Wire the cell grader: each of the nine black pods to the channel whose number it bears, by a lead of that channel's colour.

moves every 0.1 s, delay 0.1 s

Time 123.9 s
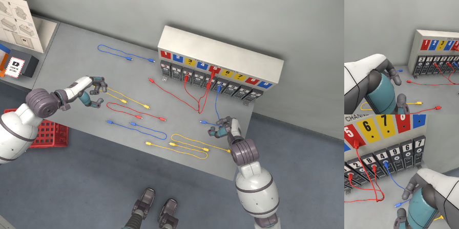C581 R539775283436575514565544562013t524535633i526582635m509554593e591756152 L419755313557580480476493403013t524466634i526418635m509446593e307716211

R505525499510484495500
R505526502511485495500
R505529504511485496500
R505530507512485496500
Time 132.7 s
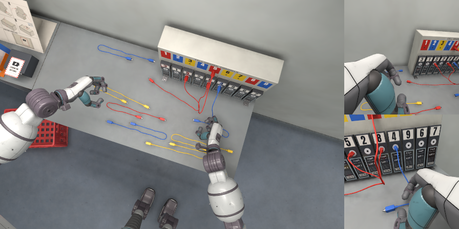C581 R530812291456580541568500573014t524534633i526582635m509555593e568779136 L419755313557580480476493403013t524466634i526418635m509446593e307716211

R490504511500497500500
R488507514500496500500
R487510513500496500500e499498515
R490511510500497500500e498499512
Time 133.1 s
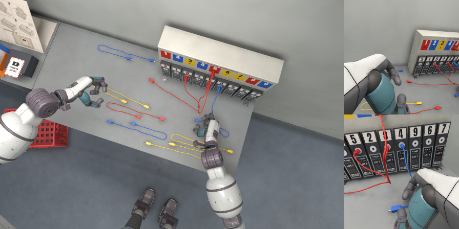C581 R526815295454580539565500576014t524534633i526582635m509555593e567779140 L419755313557580480476493403013t524466634i526418635m509446593e307716211

R493512506
R496512503
R498508501
R500504500
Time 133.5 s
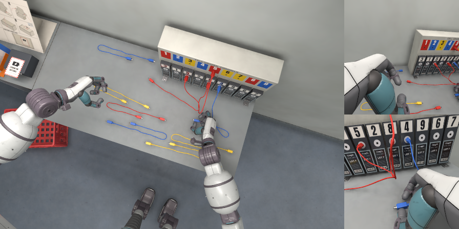C581 R523819297454580538563500577014t524534633i526582635m509555593e565779144 L419755313557580480476493403013t524466634i526418635m509446593e307716211

hold
hold
Rt500501501i500498500
Rt500504501i500495500
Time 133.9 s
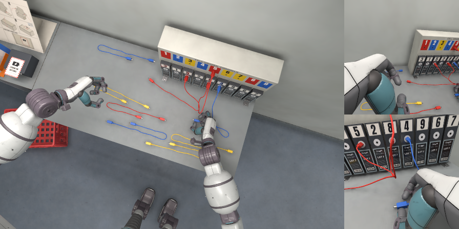C581 R523819297453580538564500577013t524534633i526582635m509555593e564780144 L419755313557580480476493403013t524466634i526418635m509446593e307716211

hold
Ri501495500
Rt499502500i500495500
Rt499502500i500495500
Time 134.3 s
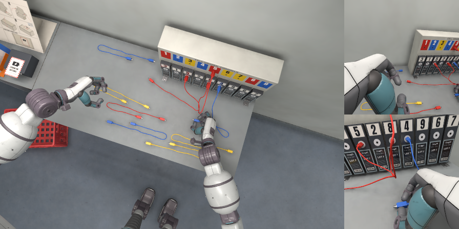C581 R523819297453580538563500577008t525538633i526576635m509555593e564780144 L419755313557580480476493403013t524466634i526418635m509446593e307716211

Rt499502500i500495500
R501502500t499504500i501495500
Rt499500500i500499500
Rt499503499i500497499m500500499
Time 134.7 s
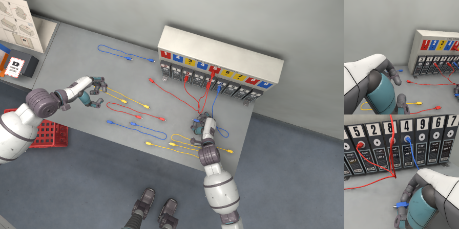C581 R523819297453580538564500577003t525539634i527571636m509555593e564780144 L419755313557580480476493403013t524466634i526418635m509446593e307716211

Rt500505498i501495498m500499496
Rt499507498i501494497
Ri501494497m500500496
Rm500500496
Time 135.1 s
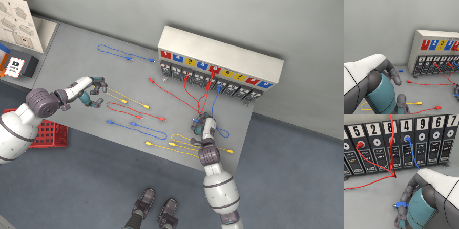C581 R523819297453580538564500577001t525540633i527570635m509554590e564780144 L419755313557580480476493403013t524466634i526418635m509446593e307716211

Rm500500496
Rm500500496
Rt499506498m500500496
hold
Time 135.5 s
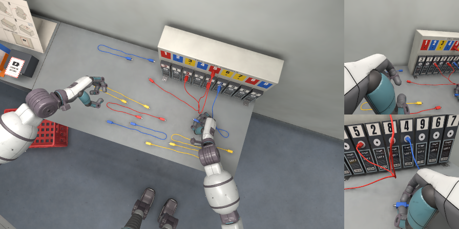C581 R523819297454580538564500577001t525540633i527570635m509554585e564780144 L419755313557580480476493403013t524466634i526418635m509446593e307716211

Rm500500496
R501498500
R501494500
R500489501i501495498m500501498
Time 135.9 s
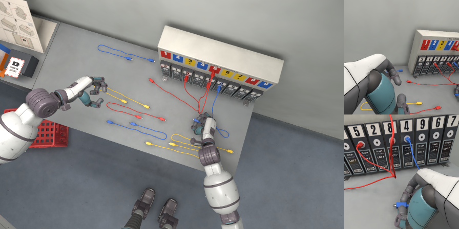C581 R523819297454580538564500577001t524541633i527570635m509554580e564780144 L419755313557580480476493403013t524466634i526418635m509446593e307716211

R500487500t501503499i501497499
R500485500m500501501
R500484500i500497499m500500503
R500490500m500500504
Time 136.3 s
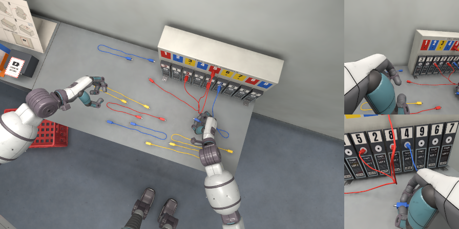C581 R523813297454580539564500577001t524541633i528570636m509555580e565779144 L419755313557580480476493403013t524466634i526418635m509446593e307716211

hold
R500500500
hold
hold
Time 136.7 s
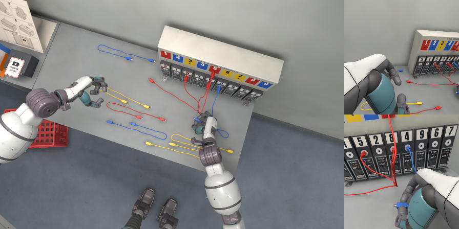C581 R523811297454580538564500577001t524541633i527570636m509555583e566779144 L419755313557580480476493403013t524466634i526418635m509446593e307716211

hold
R506495495t501505498i501495498m500499501
R512489489t501508497i501493496m500500499e515493490
R517481483i501492496m500500498
R517475479t501509496m500500497
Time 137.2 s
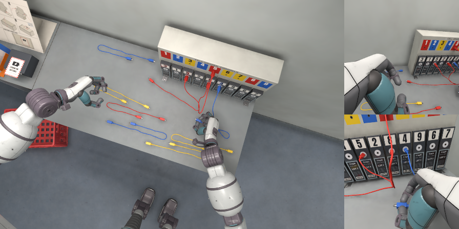C581 R526809295454580539564500577001t524541633i527569636m509555583e569777142 L419755314557580480476493403013t524466634i526418635m509446593e307716211

R513465478i502491496m500500497
R506456480t502511495i502490495e520487489
R496451487t502513495i502488494m500501498e516488500
R487449495t502514494i502487493e508492512
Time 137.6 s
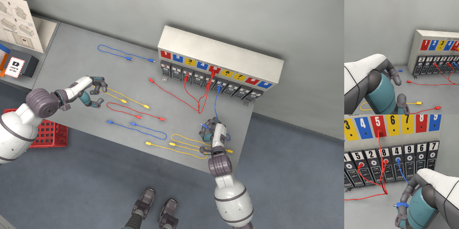C581 R531795286454580539564499577001t524541633i528569636m509555580e577773136 L420755313557580480476493403013t524466634i526418635m509446593e307716211

R480452506499502500500t502516493i503485492e497498526
R477454515499505500500t503517491i504484490e487502538
R477462523500511500500e475507545
R479470526500516500500
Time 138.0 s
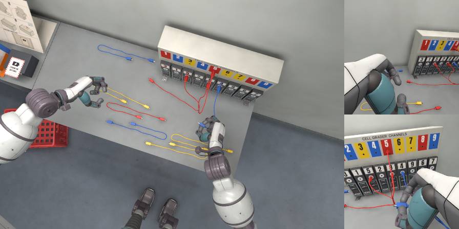C581 R525775287455580540566500575001t524541634i527569636m509556579e577771145 L419755313557580480476493403013t524466634i526418635m509446593e307716211

R484478526500518500500
R488482525500519500500
R491488524500520500500
R493491523500520499500e466500537
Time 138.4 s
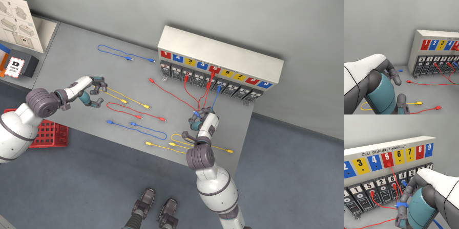C581 R518764298466580550583501556001t525541634i527569636m509556579e562775163 L419755313557580480476493403013t524466634i526418635m509446593e307716211

R494493521500519499500e469497535
R496493520500519499500e469496533
R497496519499519499500e468495532
R497496519500520499500e469493531
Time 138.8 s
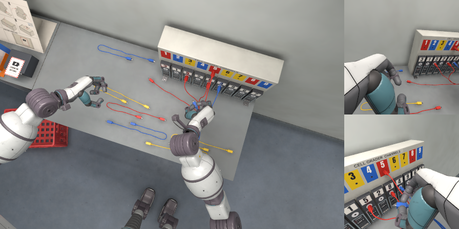C581 R517760307481580557595501531001t525541634i527569636m509556579e548775177 L419755313557580480476493403013t524466634i526418635m509446593e307716211

R498496518500520499500e470491530
R499497518500519499500e471489530
R499497518500519499500e473486530
R500498518500519500500e480481531
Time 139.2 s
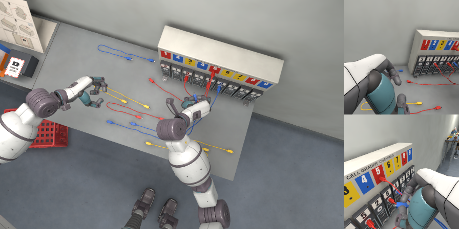C581 R517758315497580560600500504001t525541634i527569636m509556579e536771190 L419755313557580480476493403013t524466634i526418635m509446593e307716211

R501497519500519500500e487475534
R502498520500519499500e490471535
R503499521499519499500e488470535
R504498523499518500500e481471533
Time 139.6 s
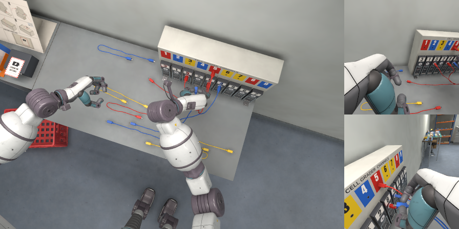C581 R518758323514580559597500476001t525541634i527569636m509556579e529762203 L419755313557580480476493403013t524466634i526418635m509446593e307716211

R504498525500515500500e482471529
R505498526500511500500e490469527
R507498524e500471522
R507500520e505477516
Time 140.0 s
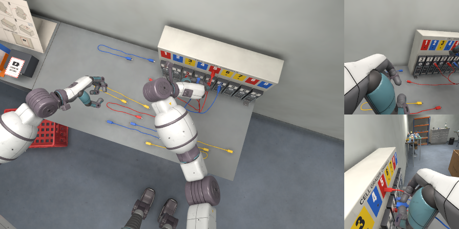C581 R520757333527580554589500455001t525541634i527569636m509556579e523749216 L419755313557580480476493403013t524466634i526418635m509446593e307716211

R505499511e505487508
Re503496502
Rt503516492i503486491
R499500500501500500500t502512495i502489494m500500499
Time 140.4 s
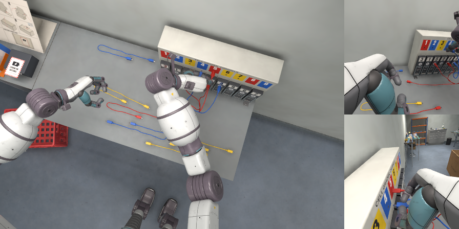C581 R522757339528580553589500454001t525541634i527569636m509556579e524742220 L420755313557580480476493403013t524466634i526418635m509446593e307716211

Rt502508497i502492496
Ri501492496
hold
Rm500500501
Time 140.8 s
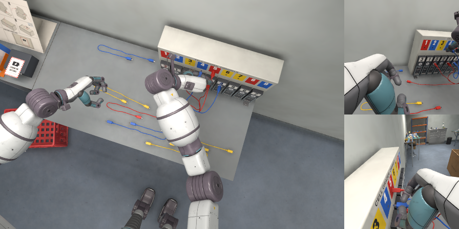C581 R522757339528580554589500454001t525541634i528569636m509556578e524742220 L419755313557580480476493403013t524466634i526418635m509446593e307716211

hold
R500499500499500500500
R500500503498498501500e505496503
R500500506497495501500e508492504
R502500507e508491504
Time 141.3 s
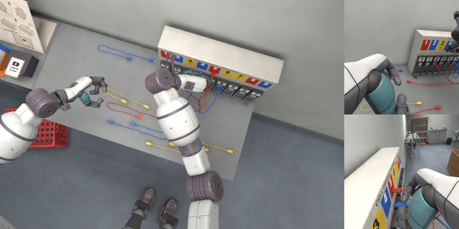C581 R522757339527580553589500455001t525541634i527569636m509556579e525742221 L419755313557580480476493403013t524466634i526418635m509446593e307716211

R502498506e506490505
R502501505t501509496e505492504
R502500505e505492504
R501499506e504491505
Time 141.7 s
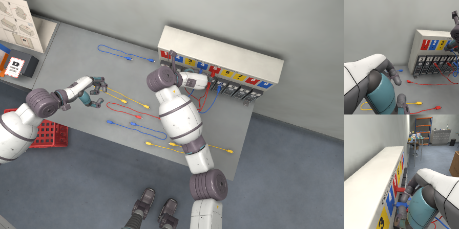C581 R523757342525582552590499457001t525541634i527569636m509556579e528738223 L419755313557580480476493403013t524466634i526418635m509446593e307716211

R502500505e503492504
R502501504t502511495i502490494e502495503
Rt503513494i503488493
Rt504514494i503487492
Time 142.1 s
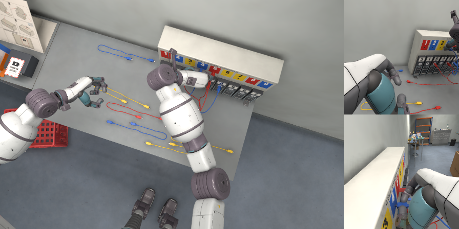C581 R523756343525581552590499457001t524541633i527569636m509556579e529735224 L419755313557580480476493403013t524466634i526418635m509446592e307716211

Rt504516493i503485491
Rt503517492i501484490
Rt504517492
hold
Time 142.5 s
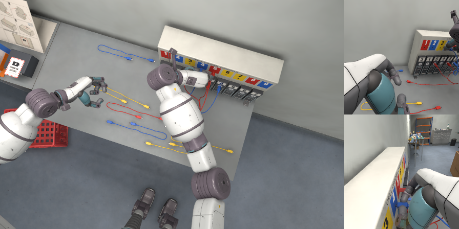C581 R523757343525581552591499458001t524542633i527569636m509556579e529735224 L419755313557580480476493403013t524466634i526418635m509446593e307716211

hold
hold
hold
hold
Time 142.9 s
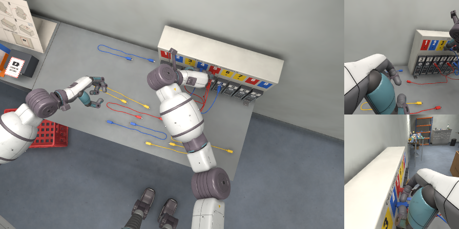C581 R523757343525581552591499458000t525542633i529569636m509556579e529735224 L419755313557580480476493403013t524466634i526418635m509446593e307716211

hold
hold
hold
hold
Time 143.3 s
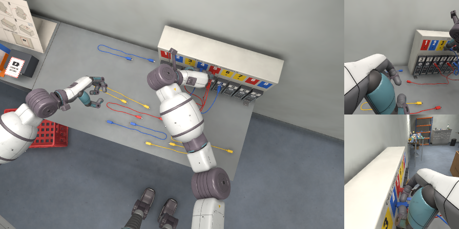C581 R523757343525582552591499458000t525542633i529569636m509556579e529735224 L419755313557580480476493403013t524466634i526418635m509446593e307716211

hold
hold
hold
hold
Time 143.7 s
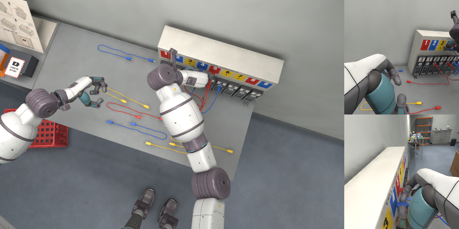C581 R523757343525582552591499458000t525542633i529569635m509556579e529735224 L419755313557580480476493403013t524466634i526418635m509446593e307716211

hold
hold
R501501501503500499500t505520490i502481488
R501502501505500499500t506527485i504475482e508503496
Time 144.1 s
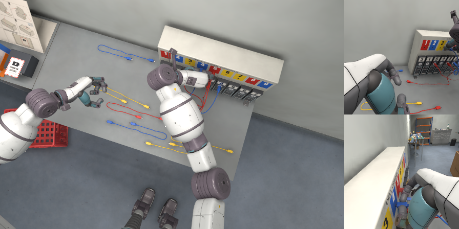C581 R523757343525582552591499458000t525542633i529569635m509556579e529735224 L419755313557580480476493403013t524466634i526418635m509446593e307716211

R501503500507500498500t506528484i504474481e511502496
R501503500507500498500t507529483e511501497
R502503502
R502501504e505494503
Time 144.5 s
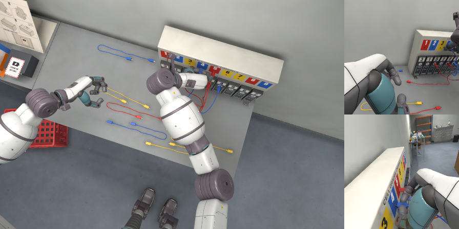C581 R523757343527576560591501458000t524542633i528569636m509556579e533736222 L419755313557580480476493403013t524466634i526418635m509446593e307716211

R502500505e504490505
R503501507500500500500e503489505
R504501508e502489505
R504501508e502490505
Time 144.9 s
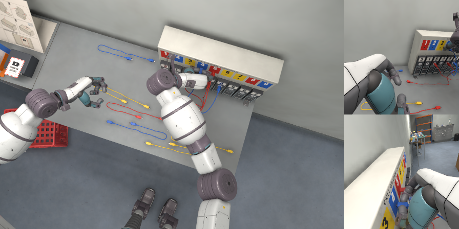C581 R523757344527575561591501458000t525542633i528570636m509556579e535733223 L419755313557580480476493403013t524466634i526418635m509446593e307716211

R504501507e502490505
R503500506e502491504
Re501494503
hold
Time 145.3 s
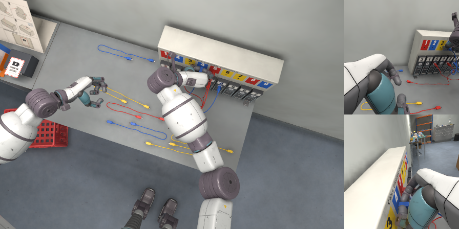C581 R524757346527575560591501458000t525542633i528570636m509556579e536730225 L419755313557580480476493403013t524466634i526418635m509446593e307716211

hold
hold
R502500503t505522488i504479486e501496502
R501500501t502508497i501492496e504494502
Rt500499500i500500501e504492502
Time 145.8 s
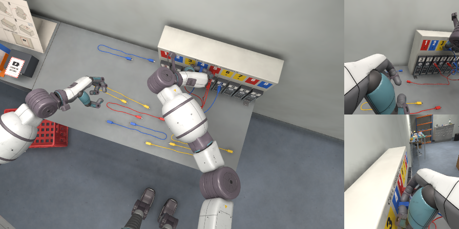C581 R524757346527575561591501458000t525542633i528570636m509556579e537729225 L419755313557580480476493403013t524466634i526418635m509446593e307716211

R500500501i500501500
Rt500499500e504493503
R499500499t501499500i500501499
R497496494t501497500i500503500e508492501
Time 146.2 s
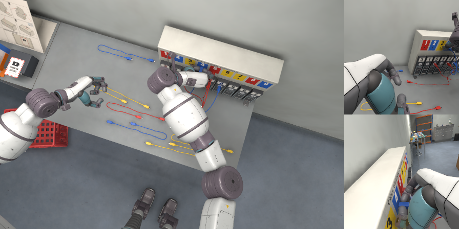C581 R524757346527575561591501458003t524540633i527571637m509556579e538727226 L419755313557580480476493403013t524466634i526418635m509446593e307716211

R493492489t500493500i499509499m500499504e507498498
R484490484t499492500i498513498m500498508
R474495480t499495500i498509499m500498509
R464495480500495500500t499500500i499503500m499499509
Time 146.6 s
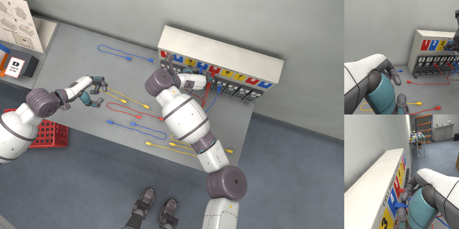C581 R520755341527575560591501458012t525534633i527579635m509555582e541726225 L420755313557580480476493403013t524466634i526418635m509446593e307716211

R458499480501490501500t500502500m499500506
R457505479502486502500i500498500m500501504e508514490
R460505480502483502500m500501502e512512489
R463505482502482503500e514512488
